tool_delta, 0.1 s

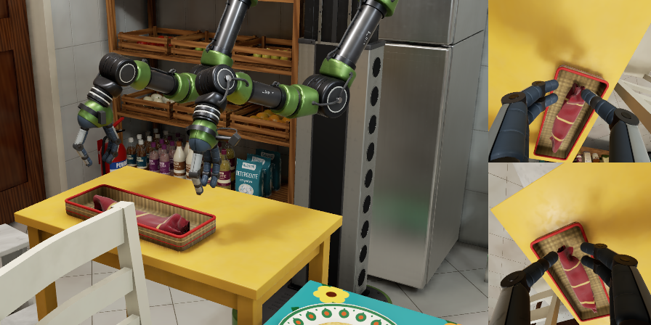R -373 539 1567, -1 100 -1, 79 1 62, 34, tips 0 -26 146, 12 25 147, -12 25 147. L -90 537 1384, -1 100 -1, -35 -1 -94, 34, tips 0 26 145, 12 -25 147, -12 -25 146. Base. Camera 666, 0 33 94, 100 0 0

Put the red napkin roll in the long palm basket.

R534551479499500514501t500500500i500500500m500500500 L526446481501501486501t500500500i500500500m500500500 B500500500
